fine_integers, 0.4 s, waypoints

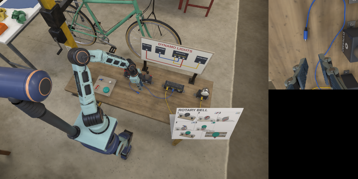R 431 -178 959, 3 -29 -96, 99 12 -1, 28. Base. Camera -160 -368 2066, 44 19 -88, 33 -94 -4
43071,-17752,95862,19297,21811,-2973,2847,0,0,0

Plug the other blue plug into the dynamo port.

42579,-13030,92901,22498,18783,-3529,2849,17,-2,5
